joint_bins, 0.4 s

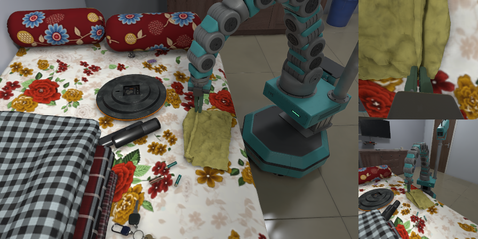R joints 3 9 1 22 -1 21 -49, 574 -34 24, 0 0 -100, 71 -70 0, 3. Torso joints 211. Camera 1035 641 771, -34 -62 -70, -87 49 -1

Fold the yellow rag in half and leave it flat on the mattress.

131 128 129 129 126 127 125 18 128
